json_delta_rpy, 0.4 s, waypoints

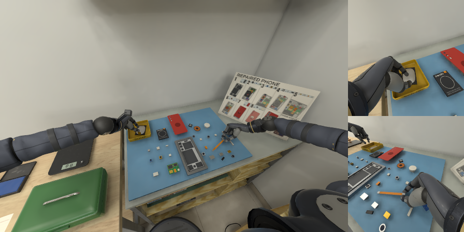R 445 -396 915, -20 58 -79, 95 30 -2, 0, tips 16 37 124, 16 56 127, 7 45 64, -10 42 57, -22 42 52. L 608 76 958, 3 -47 -88, -100 -7 0, 6, tips 15 -32 125, 16 -62 126, 7 -44 74, -10 -40 66, -21 -39 59. Base. Camera 131 -20 1459, 71 -18 -68, -24 -97 0

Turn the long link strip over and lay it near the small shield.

{"right": {"position": {"x": 0.4, "y": -1.5, "z": -8.8}, "rotation": {"roll": -0.3, "pitch": -0.1, "yaw": 0.0}, "thumb": {"thumb_x": 1.4, "thumb_y": 8.9, "thumb_z": -2.7}, "index": {"index_x": 2.0, "index_y": -10.4, "index_z": -3.4}, "middle": {"middle_x": 0.0, "middle_y": -0.5, "middle_z": 0.2}, "ring": {"ring_x": -0.3, "ring_y": -0.6, "ring_z": -0.1}, "little": {"little_x": 0.5, "little_y": -0.5, "little_z": 0.2}}, "left": {"position": {"x": -0.1, "y": 0.1, "z": 0.1}, "grip": 0.05, "thumb": {"thumb_x": 0.2, "thumb_y": 0.0, "thumb_z": 0.0}, "index": {"index_x": 0.3, "index_y": 0.7, "index_z": -0.8}, "middle": {"middle_x": 0.0, "middle_y": 0.0, "middle_z": 0.1}, "ring": {"ring_x": -0.1, "ring_y": 0.0, "ring_z": 0.0}, "little": {"little_x": 0.3, "little_y": 0.0, "little_z": 0.1}}}
